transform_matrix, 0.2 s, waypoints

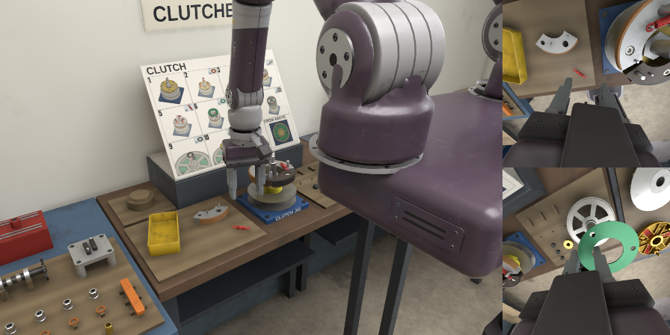R 452 -264 154, 0 0 -100, -22 -97 0, 29. L 420 119 105, 0 0 -100, -35 -94 0, 52. Base. Camera -197 532 532, 74 -51 -44, -57 -82 -1
right matrix: 0.974 -0.225 -0.005 0.452 -0.225 -0.974 0.001 -0.264 -0.005 0.000 -1.000 0.154; gripper: 0.029
left matrix: 0.938 -0.346 0.002 0.420 -0.346 -0.938 0.001 0.119 0.002 -0.001 -1.000 0.105; gripper: 0.052
base: 0.000 0.000 0.000

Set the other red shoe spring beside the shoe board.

right matrix: 0.974 -0.225 -0.002 0.452 -0.225 -0.974 0.000 -0.264 -0.002 0.000 -1.000 0.154; gripper: 0.000
left matrix: 0.999 0.039 0.001 0.430 0.039 -0.999 0.002 0.099 0.001 -0.002 -1.000 0.145
base: 0.000 0.000 0.001
